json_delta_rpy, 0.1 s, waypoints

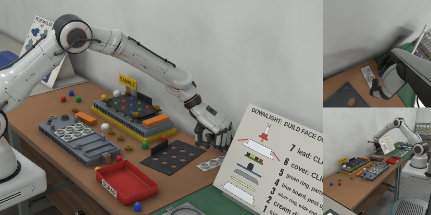R 739 -320 54, 1 0 -100, 42 -91 1, 21, tips 24 37 155, 24 96 157, 9 62 106, -14 57 94, -30 55 85. Base. Camera -460 -1275 909, 64 65 -41, 72 -69 1

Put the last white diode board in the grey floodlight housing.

{"arm": {"position": {"x": -1.3, "y": -2.7, "z": -16.3}, "rotation": {"roll": -1.1, "pitch": -0.1, "yaw": -1.6}, "grip": 0.16, "thumb": {"thumb_x": -0.1, "thumb_y": 0.1, "thumb_z": 0.0}, "index": {"index_x": 0.0, "index_y": -0.5, "index_z": -0.3}, "middle": {"middle_x": 0.0, "middle_y": 0.6, "middle_z": -1.2}, "ring": {"ring_x": -0.1, "ring_y": 1.0, "ring_z": -1.5}, "little": {"little_x": 0.6, "little_y": 1.2, "little_z": -0.8}}, "base": {"forward": -0.1, "left": -0.2, "turn_left": 0.0}}
